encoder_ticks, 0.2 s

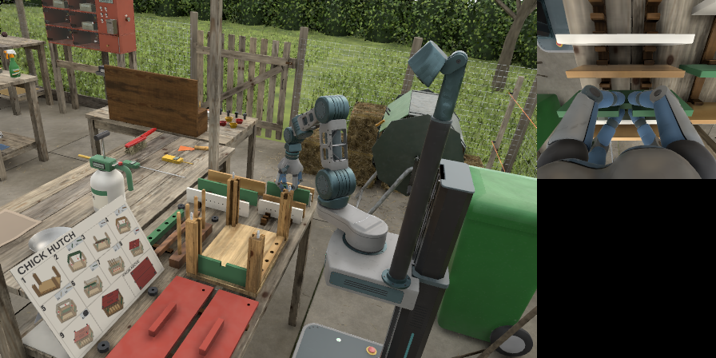R joints 28 16 12 124 0 44 2, 435 -296 102, 0 0 -100, 71 -71 0, 15, tips 0 -17 155, 17 0 156, 0 17 156, -18 0 156. Torso joints 584. Base. Camera 51 1245 950, 26 -85 -45, -94 -33 8
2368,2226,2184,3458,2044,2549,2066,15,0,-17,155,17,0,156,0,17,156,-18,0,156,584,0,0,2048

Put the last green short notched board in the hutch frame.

2351,2224,2093,3428,2044,2671,2086,1,0,5,142,-17,0,132,0,-16,132,15,0,132,584,0,0,2048
